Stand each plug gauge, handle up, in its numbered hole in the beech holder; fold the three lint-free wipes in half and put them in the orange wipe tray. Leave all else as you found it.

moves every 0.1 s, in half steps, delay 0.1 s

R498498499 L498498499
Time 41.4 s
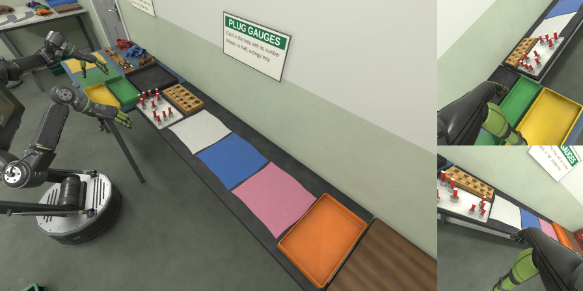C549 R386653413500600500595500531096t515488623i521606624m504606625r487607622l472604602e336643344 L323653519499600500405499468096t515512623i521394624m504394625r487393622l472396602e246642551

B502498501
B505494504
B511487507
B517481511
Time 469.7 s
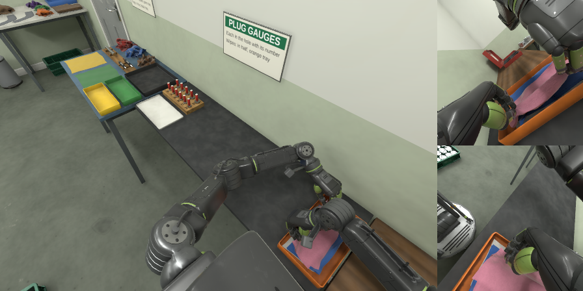C549 R565682304522594473440535572000t516545621i521557625m504555624r488551622l473553610e607634236 L598685333522594473444535575000t516457622i522444625m505446623r487448622l472446609e505653346

R513470483507500506500 L516470479507502506500
R516470479507500506500 L516470477507502506500
R516468477507500506500 L516468477507500506500
R516468477507500506500 L517470475507500506500
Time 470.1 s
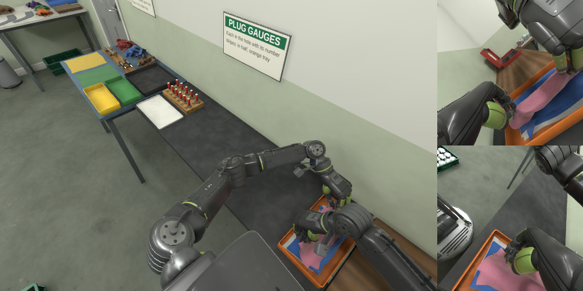C549 R568676300518596478439528574000t516545621i521557625m504555624r488551622l473553610e611633230 L602679329518596477444529577000t516457622i522444625m505446623r487448622l472446609e509648346

R516470477505500505500 L519470476507500504500
R516470477507500506500 L519472476507500504500
R517470475507500506500 L519472476507500506500
R517470475507500506500 L517472473507500506500
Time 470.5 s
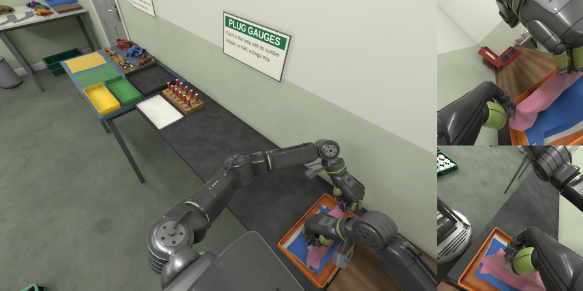C549 R572669296513598483437522575000t516545621i521557625m504555624r488551622l473553610e614632222 L606673324514597482443522579000t516457622i522444625m505446623r487448622l472446609e514643344

R517472475507500506500e512488462 L517470473507502506500
R517472475507500506500e509492465 L519470476509502504500
R518470478507500506500e507498467 L519470476507500504500
R516470477507500506500e507496467 L517470475507500506500
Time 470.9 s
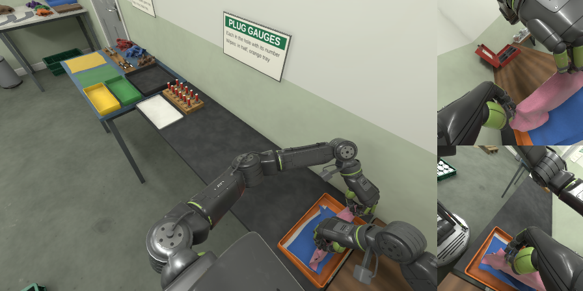C549 R576663291509599488436515576000t516545621i521557625m504555624r488551622l473553610e617630213 L611667319509599488443515580000t516457622i522444625m505446623r487448622l472446609e521637341

R516470477507500506500 L518472478507500506500
R516470477507500506500 L518472478507500506500
R516470479507500504500 L517470475507500504500
R516474479505502505500 L517474475507502504500
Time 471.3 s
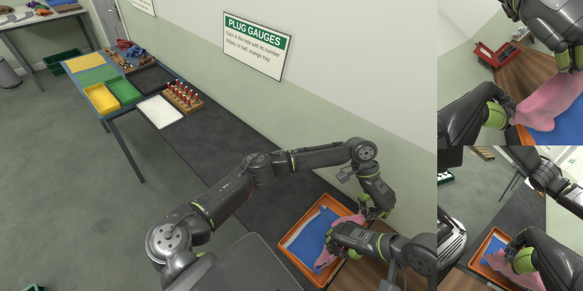C549 R580657286505600494436508576000t516545621i521557625m504555624r488551622l473553610e618630206 L615661314505600493442508581000t516457622i522444625m505446623r487448622l472446609e527630336

R516476479505500505500 L516476477507502504500
R513480481505500503500 L514478479507500504500
R510484484505500503500 L513482483505500503500
R508486486503500503500 L510486486503500503500
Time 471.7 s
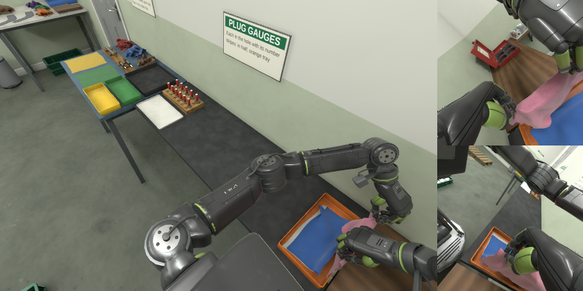C549 R584653282501600498436502577000t516545621i521557625m504555624r488551622l473553610e619629199 L619656309501600498442502582000t516457622i522444625m505446623r487448622l472446609e533624330

R504490491501500502500 L505490489e513482483
R501492496 L502494494502500501500e509480490
hold
R498496499
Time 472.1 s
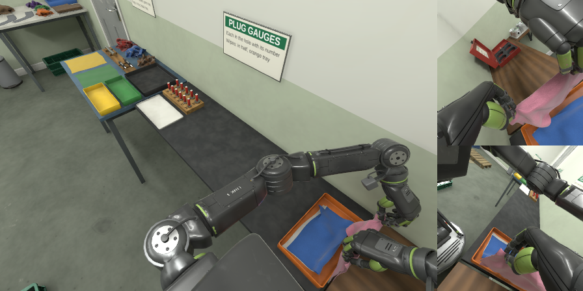C549 R585651280499600500436500577000t516545621i521557625m504555624r488551622l473553610e619630196 L620655307499600500442500582000t516457622i522444625m505446623r487448622l472446609e536620326

L496496499
hold
hold
R498498499502500501500
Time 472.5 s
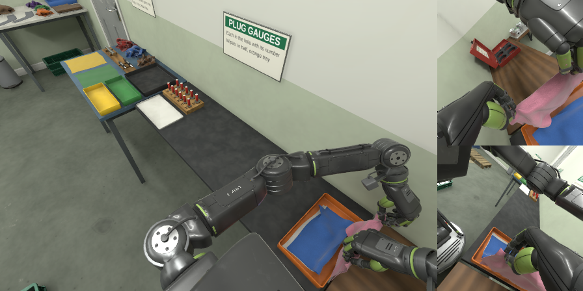C549 R585651280499600500436500577000t516545621i521557625m504555624r488551622l473553610e619629196 L620654307500600500442500582000t516457622i522444625m505446623r487448622l472446609e536620326

L496498501
hold
R496498501 L496498501
hold
L496498501
hold
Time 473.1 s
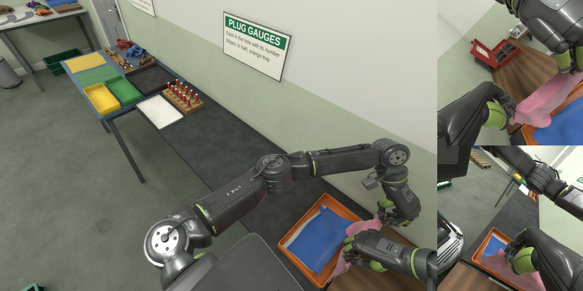C549 R585651280499600500436499577000t516545621i521557625m504555624r488551622l473553610e619630195 L620654307500600500442500582000t516457622i522444625m505446623r487448622l472446609e536620326

hold
R496498501
R495498503 L496500499
R492500506
R490500508 L496502499e500494500
R489502510 L497504497e500494500
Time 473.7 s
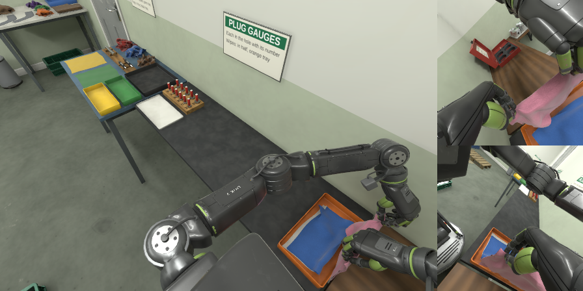C549 R585651281499600500436499577000t516545621i521557625m504555624r488551622l473553610e619630196 L620655307500600500442500582000t516457622i522444625m505446623r487448622l472446609e536620326

R489504510 L497504497
R490506508 L496506499
R490508506 L496510501
R492512506 L496512501
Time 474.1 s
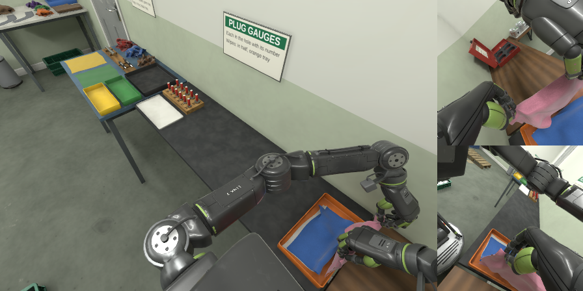C549 R583652283499600500436499577000t516545621i521557625m504555624r488551622l473553610e619630198 L620656307500600500442500582000t516457622i522444625m505446623r487448622l472446609e535620327

R495514505 L496514501
R493516504 L495516503
R493518504 L493516504
R493516504 L489512510
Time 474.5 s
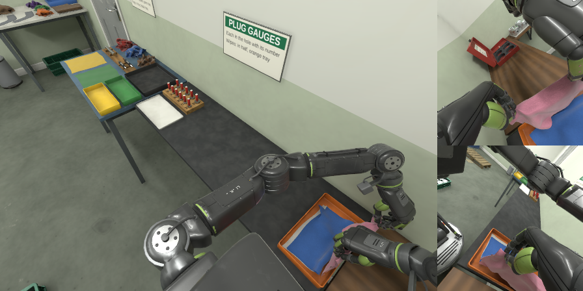C549 R582656284499600500436499577000t516545621i521557625m504555624r488551622l473553610e618632199 L620660307500600500442500582000t516457622i522444625m505446623r487448622l472446609e535622328

R492516506 L486512513
R490516508 L486512515
R490516508 L486514513498500499500
R490514508499500498500 L486512513496500499500
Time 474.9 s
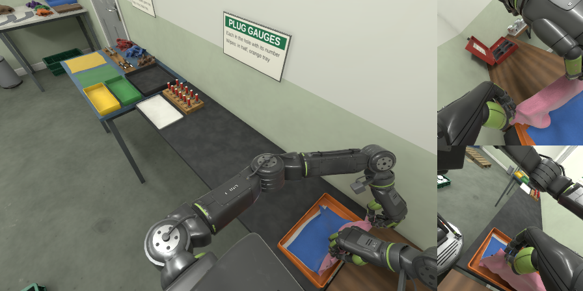C549 R581660285499600500436499577000t516545621i521557625m504555624r488551622l473553610e618634199 L618663310500600500442500582000t516457622i522444625m505446623r487448622l472446609e533625331

R489514510 L484510514495500497500
R488512513497500497500 L484510514493500494500
R486510513493500494500 L483510516493500494500
R486508515493500494500 L483508516493500494500
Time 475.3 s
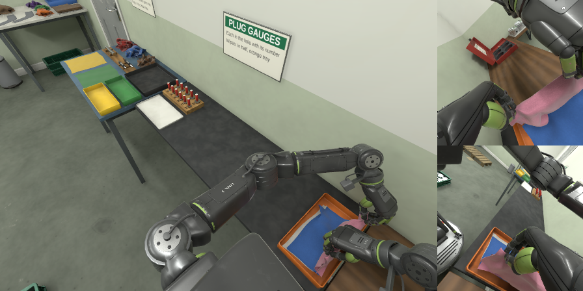C549 R579663287500600499436501577000t516545621i521557625m504555624r488551622l473553610e618635202 L615666313502600496442504582000t516457622i522444625m505446623r487448622l472446609e529629335

R486510515493500494500 L483508516493500494500
R486510513493500494500 L483510516493500494500
R486510513494500492500 L484510514493498496500
R486510513493500494500 L486508515493498494500
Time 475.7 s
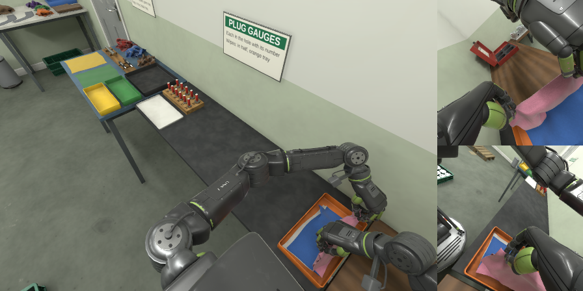C549 R577666291505600493436508576000t516545621i521557625m504555624r488551622l473553610e617634209 L612669316507599491443511581000t516457622i522444625m505446623r487448622l472446609e524633339

R487510511493500494500e494492530 L486510515493500494500
R487510511493502494500e495488528 L484510514493500494500
R486510513493500494500 L484512514493500494500
R488512513493500494500 L486510515493500494500
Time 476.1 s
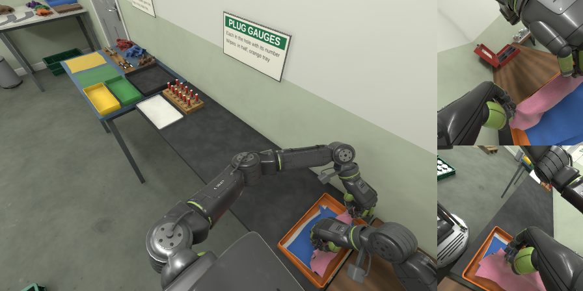C549 R575669293509599488437515576000t516545621i521557625m504555624r488551622l473553610e616633215 L610671319511598486443518580000t516457622i522444625m505446623r487448622l472446609e519637342

R489512512492500492500 L486512515493500494500
R487512509492500492500 L486512513491500494500
R489512512491500494500 L486512515491500494500
R489514512491500494500 L486512513491500494500
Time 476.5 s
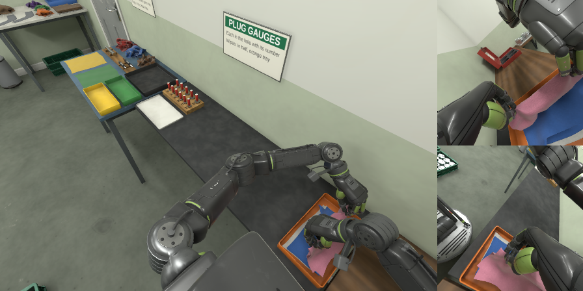C549 R572672296515597482438524575000t516545621i521557625m504555624r488551622l473553610e614632222 L607675323515597480444525579000t516457622i522444625m505446623r487448622l472446609e515641344

R489514510492500492500 L486514513491498494500
R490514508492500492500 L486514513491498494500
R489514510492500492500 L487512511491500494500
R489514510492500492500 L487514511492500492500
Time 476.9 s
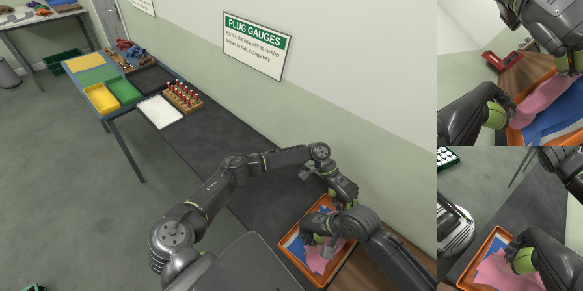C549 R571675298520595475439532573000t516545621i521557625m504555624r488551622l473553610e612631228 L605678326520594473445533576000t516457622i522444625m505446623r487448622l472446609e511646346

R492514508491500494500 L489514510492500492500
R492514506491500494500 L490514508491500494500
R493514504492500492500 L490512508493500494500
R493512504494500492500 L492512508493500494500
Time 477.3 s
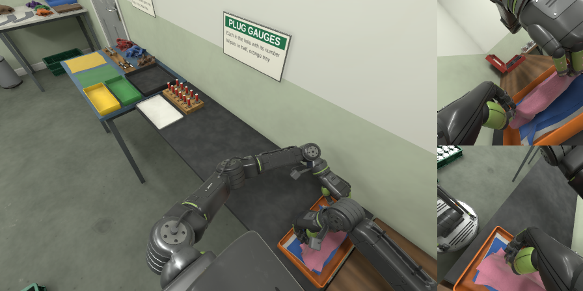C549 R569679300525591468441540570000t516545621i521557625m504555624r488551622l473553610e609631234 L602681328525591467447542574000t516457622i522444625m505446623r487448622l472446609e508651346

R495510503493500494500 L492510506493500494500
R496510501493500496500 L493510504493500496500
R498510501495500497500 L495508505495498497500
R498508501495500495500 L496508501497500497500
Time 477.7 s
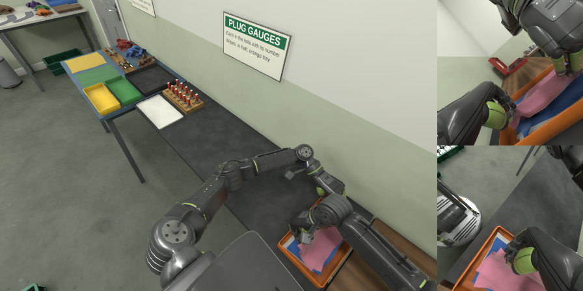C549 R568682301529588463444547568000t516545621i521557625m504555624r488551622l473553610e606631239 L601684330529588462449548571000t516457622i522444625m505446623r487448622l472446609e506654345

R498504499 L496504499499500498500
R498502499 L498500499
R499502498500500500500
hold
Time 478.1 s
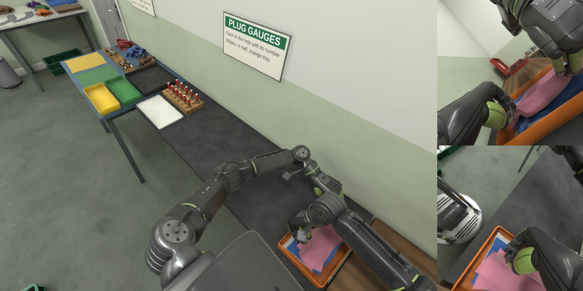C549 R568683302531587461445550567000t516545621i521557625m504555624r488551622l473553610e605631241 L600686330531587461449550570000t516457622i522444625m505446623r487448622l472446609e505655345

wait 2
L499498498
hold
L501500496
hold
L501498496
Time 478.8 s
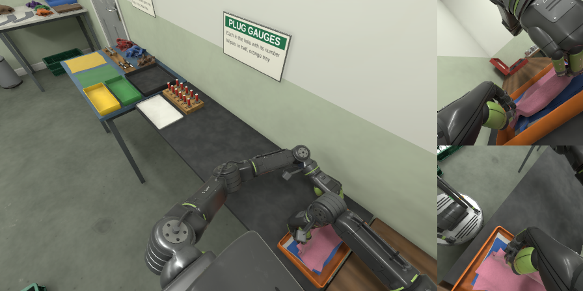C549 R568684302531586461445550567000t516545621i521557625m504555624r488551622l473553610e605631241 L600686330531587461449550570000t516457622i522444625m505446623r487448622l472446609e505655345

hold
hold
R498498499 L498498499
R496498501 L498498501
R493498502 L497498503
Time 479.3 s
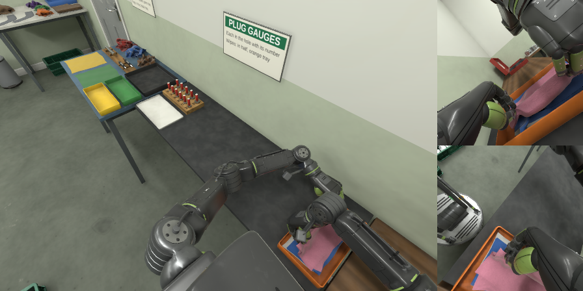C549 R568684302531586461445550567000t516545621i521557625m504555624r488551622l473553610e605631241 L601686330531587461449550570000t516457622i522444625m505446623r487448622l472446609e506655345

R493500502 L497498505
R493502502 L497500505
R493502502 L495502503
R493500502 L496500501
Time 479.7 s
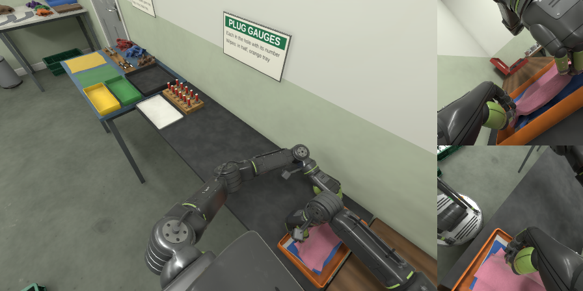C549 R566684303531586461445550566000t516545621i521557625m504555624r488551622l473553610e604631242 L600686332531587461449550570000t516457622i522444625m505446623r487448622l472446609e506655345

R494500500 L498500501
R496500499
hold
hold
Lt501491497
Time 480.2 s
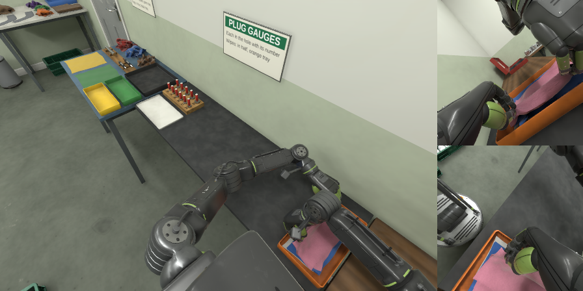C549 R565685304531586461445550566000t516545621i521557625m504555624r488551622l473553610e603632243 L600687332531587461449550570000t516457622i522444625m505446624r487448622l472446609e505655345

Rt500502499i499495498m500501500r500504500l499504500 Lt500497499i499504499m500498501r500497500l500497500
Rt499491502i499503499m500507500r500508500l499508500 Lt500508502i499496500m500492502r500492500l500491500
Rt499483503i500508500m500510501r500513500l500510500 Lt499515502i499491500m499489501r500487500l500488500
Rt499482503i500509500m500510501r500509500l500511500 Lt500516502i500489500m499490501r500489500l500492500
Rt500488502m500506501r500508500 Li500492500r500492500l500493500
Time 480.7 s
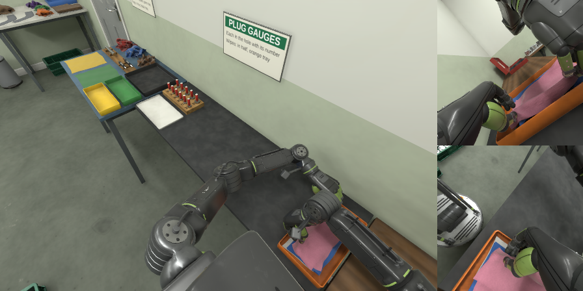C549 R565685304531586461445550566012t515535623i521562625m504562625r488561622l472562610e603632243 L600687332531587461449550570013t515466624i521439625m504437625r487439622l472436610e505655345

Rt500495500l500505500 Lt500504500i500497500m500498500
Rt500499500m499505501 Lt500501500
hold
Rm499506501
hold
Rm500506501
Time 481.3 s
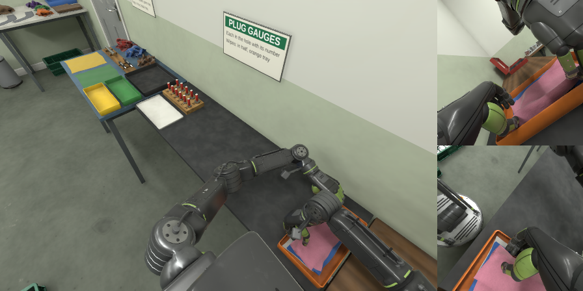C549 R565684303531587461445550567023t515527624i521566625m504564624r488567622l472568610e603632243 L600687332531587461449550570024t515473624i521434625m504434625r487433622l472432610e505655345

Rm500507501
Rm500507502
R497496503m500507502 L496494501
R497492505m500507502 L495490503
R494488507 L495486503
R495486505501500502500 L495484503501500502500
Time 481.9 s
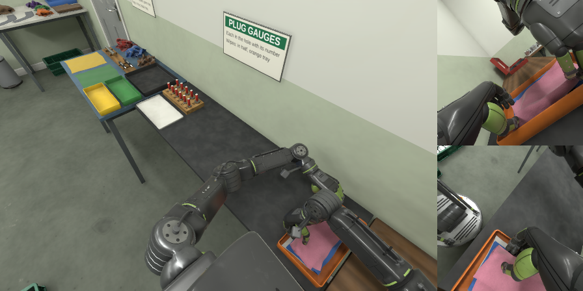C549 R565683304531587461445550567025t515527624i521567625m504567625r488567622l472568610e603631244 L599686333531587461449550570024t515473624i521434625m504434625r487433622l472432610e505655345

R495482503507500506500 L493482502507500506500
R495480503511500507500m500497499 L493478502511500507500
R495478503512500509500m500496499 L496476501512498509500e498470514
R495474503515500512500t500497500i500503500m500499499r500503500l500503500 L495474503515498512500t500503500i500497500m500497500r500497500l500497500
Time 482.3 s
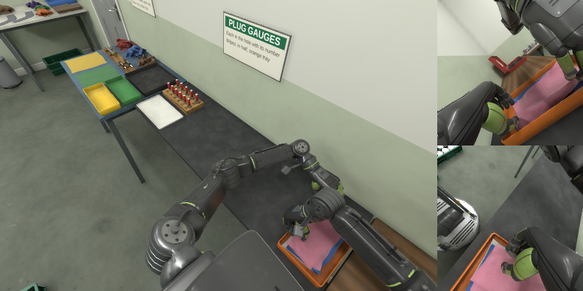C549 R564680306527590466443544569026t515527624i521567625m504570626r488567622l472568610e604631243 L598682334527590466447544573024t515473624i521434625m504434625r487433622l472432610e504652347

R495470503519500515500 L493470502519498515500
R496470501522500518500t500494500i500506500m500505500r500507500l500507500 L495468503520498518500t500506500i500494500m500494500r500494500l500493500
R496468501522500518500r500505500e519508466 L496468501522498518500m500495500r500495500
R498468501522500518500t500495500i500505500m500505500r500506500l500506500e520506462 L497468497524498519500t500506500i500494500m500494500r500494500l500494500
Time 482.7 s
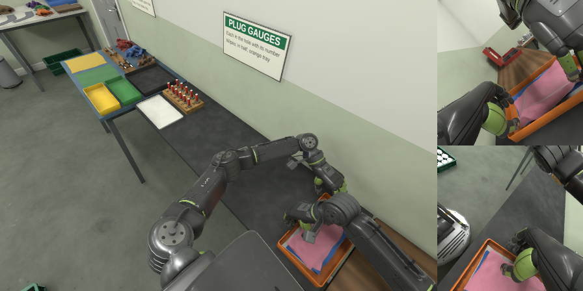C549 R562674308516597480438526574033t515523624i521571625m504571625r488572622l472574610e607632237 L596676336516597480441526577033t515477624i521429625m504429625r487429622l472427610e505644350

R498470499522500518500t500495500i500505500m500505500r500505500l500505499e518510463 L498468499522498518500t500506500i500495500m500494500r500495500l500495500
R499472498521502516500t500495500i500505500m500505500r500505500l500505499e512520468 L499470498518500517500t500506500i500495500m500495500r500495500l500495500
R501476498517502513500t500495500i500505500m500504500r500504500l500504500e509518473 L499476496515500512500i500496500m500496500r500496500l500496500
R501482496512500509500m500503500 L502480494514500510500
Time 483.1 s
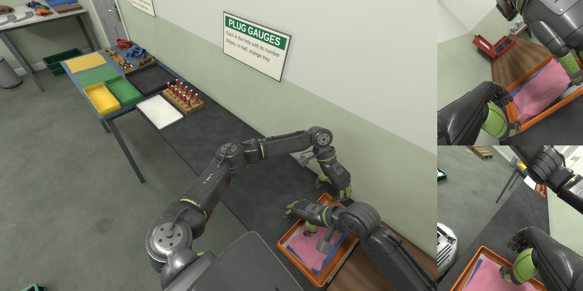C549 R562668309504600496437506577045t515517624i521577625m504577625r487578622l472580609e611635229 L596670337503600495439506579046t515484624i521423625m504422625r487422622l472420610e508635350

R501490496507500506500
Lt500501500
L498498499
R498498499
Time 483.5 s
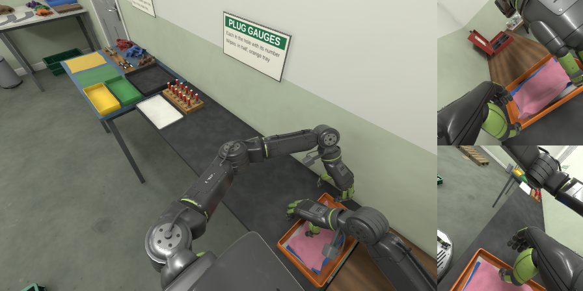C549 R562666308500600500437500577050t514515624i521579625m504579625r487580622l472582610e612636226 L596669337500600500438500579049t515485624i521421625m504421625r487421622l472419610e510631350

hold
hold
R498494493t501488500i500511500m500511500r500512500l501508499 L495492497t500512500i500488500m500488500r500488500l501491499
R497486487t501480500i500517501m500520500r500518500l501516496 L487484495t500520500i500482500m500480500r500482500l501484496
R497476479i500515500r500517500 L477472492r500483499
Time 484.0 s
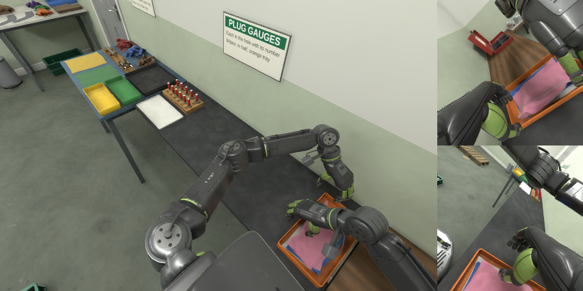C549 R562666308500600500437500577054t515513625i521582625m504582625r487582622l472583609e612636226 L596668337500600500438500579054t515488624i521419625m504419625r487418622l472416610e510631350

R495470470i500510500r500510499 L470464490i500490500r500490499l500492497
R496464462t500497500l500503499 L460460487
R497460456r500502500 L454460486l499498499
R496462451l499502499 L450462487l500498499
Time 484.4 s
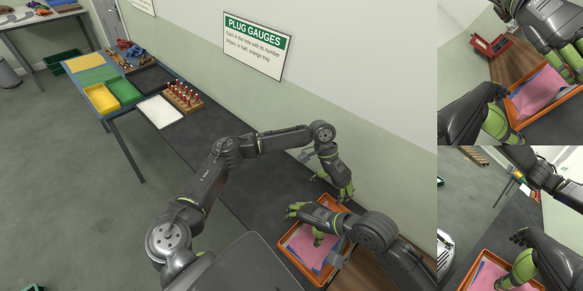C549 R561660302500600500437500577089t515495624i521599626m504599625r487599621l473598606e614633222 L589661335500600500438500579089t515505624i521401625m504401625r487401621l473402606e504630353

R497466450 L446466486
R497470448 L441470487499500502500l500499500
R496474443 L441474487e450488516
R497478441 L439478486e451492514
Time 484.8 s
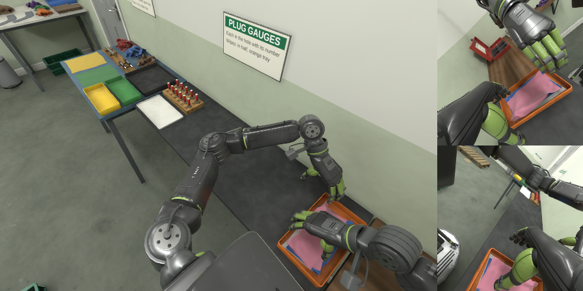C549 R561653291500600500437500577090t515495625i521599626m504599625r487600622l473597606e616630215 L578654333500600500438500579090t515506624i521401625m504401625r487401621l472400605e494628357

R499480442 L439482486e449498512
R498482444 L439484488
R498482446 L441482489
R497484450 L445484488
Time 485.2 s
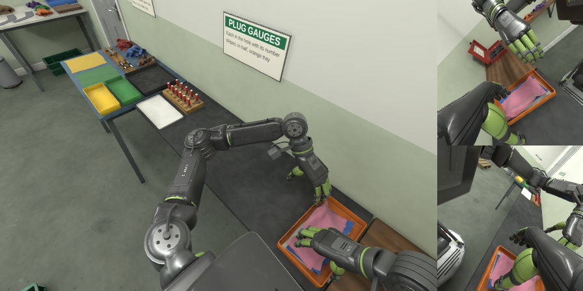C549 R560648279500600500437500577090t515495625i521599626m504599625r487600622l473597606e618628205 L564650330500600500438500579090t515506624i521401625m504401625r487401621l472401605e482627360

R498486454 L453486490
R498490467 L467490491
R499492479 L479492494
hold
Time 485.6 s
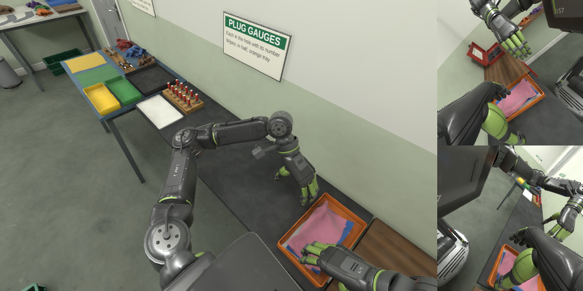C549 R560646269500600500437500577090t515495625i521599626m504599625r487600622l473597606e619627197 L554647328500600500438500579090t515506624i521401625m504401625r487401621l472401605e474626361

hold
hold
L499498498
R499498498
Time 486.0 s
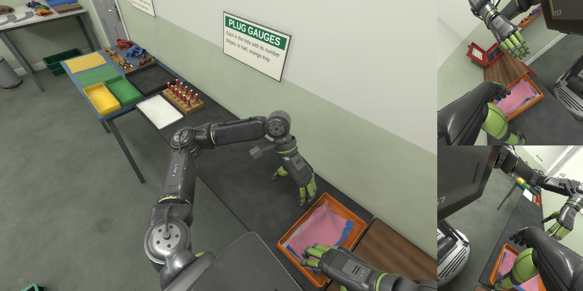C549 R560645268500600500437500577090t515495625i521599626m504599625r487600622l473597606e619627196 L553647328500600500438500579090t515506624i521401625m504401625r487401621l472401605e473626361

hold
hold
hold
hold
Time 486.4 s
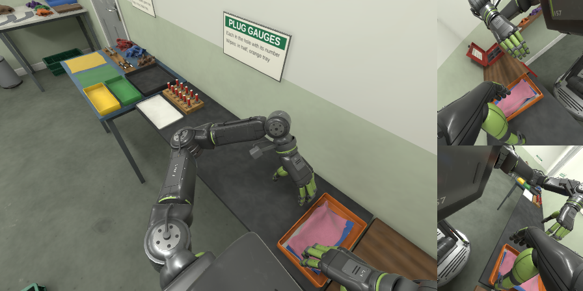C549 R560645268500600500437500577090t515495625i521599626m504599625r487600622l473597606e619627196 L553647328500600500438500579090t515506624i521401625m504401625r487401621l472401605e473626361

hold
hold
hold
hold
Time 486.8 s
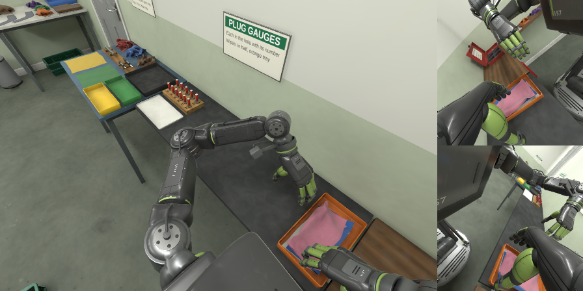C549 R560645268500600500437500577090t515495625i521599626m504599625r487600622l473597606e619627196 L553647328500600500438500579090t515506624i521401625m504401625r487401621l472401605e473626361

done
